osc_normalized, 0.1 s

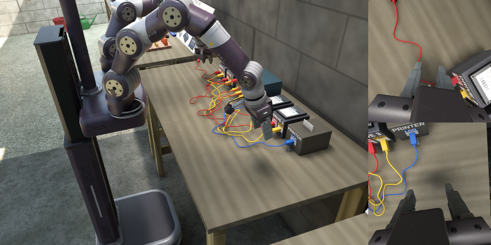R 482 -413 151, 28 1 -96, 1 -100 -1, 60. L 579 376 97, 31 37 -88, 77 -64 1, 32. Base. Camera 29 -1123 732, 21 81 -55, 96 -29 -6

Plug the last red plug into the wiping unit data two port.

[0.000, 0.000, 0.000, 0.000, 0.000, 0.000, -0.28, 0.003, 0.140, -0.027, -0.001, -0.028, 0.053, 0.32, 0.000, 0.000, 0.000]
